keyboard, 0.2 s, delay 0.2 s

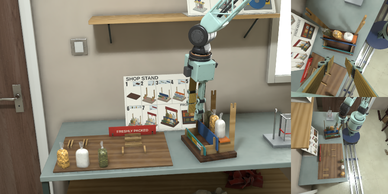R 195 531 1441, -5 99 16, 32 17 -93, 52. Base. Camera 743, -1 31 95, 100 3 0

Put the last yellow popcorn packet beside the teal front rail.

> a47 f1 s6 i1 q3 j3 z5
